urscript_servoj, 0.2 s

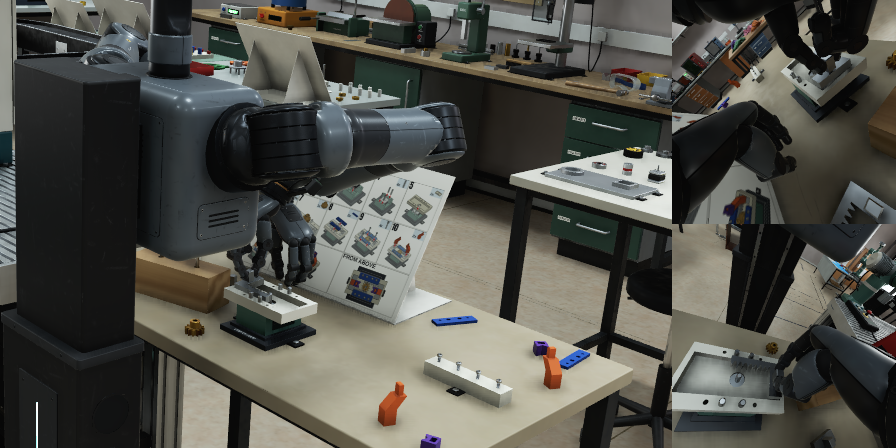R joints 87 29 -99 95 -51 68 90, 290 63 99, -4 -15 -99, -94 35 -2, 0, tips 17 35 123, 24 56 125, 6 45 63, -14 43 57. L joints 78 72 -99 126 107 -31 -44, 420 96 52, 0 0 -100, 9 100 0, 19, tips 17 -29 123, 25 -64 125, 6 -64 125, -13 -41 67. Torso joints 704. Base. Camera -892 -1221 734, 71 64 -29, 69 -72 8
servoj([1.5183, 0.5034, -1.7245, 1.6566, -0.8981, 1.1924, 1.5662]) # right
rq_move(255) # right
set_thumb([0.017, 0.035, 0.123]) # right
set_index([0.024, 0.056, 0.125]) # right
set_middle([0.006, 0.045, 0.063]) # right
set_ring([-0.014, 0.043, 0.057]) # right
servoj([1.3590, 1.2595, -1.7317, 2.1942, 1.8636, -0.5445, -0.7744]) # left
rq_move(206) # left
set_thumb([0.017, -0.029, 0.123]) # left
set_index([0.025, -0.064, 0.125]) # left
set_middle([0.006, -0.064, 0.125]) # left
set_ring([-0.013, -0.041, 0.067]) # left
set_torso([0.704])
set_base([0.000, 0.000, 0.0000])

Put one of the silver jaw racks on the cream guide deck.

servoj([1.5086, 0.5022, -1.7260, 1.6531, -0.8957, 1.1934, 1.5558]) # right
set_thumb([0.021, 0.049, 0.118]) # right
set_index([0.023, 0.040, 0.118]) # right
set_middle([0.006, 0.044, 0.064]) # right
set_ring([-0.013, 0.043, 0.057]) # right
servoj([1.3593, 1.2596, -1.7323, 2.1951, 1.8622, -0.5440, -0.7731]) # left
rq_move(205) # left
set_index([0.025, -0.065, 0.125]) # left
set_base([0.000, 0.000, -0.0002])
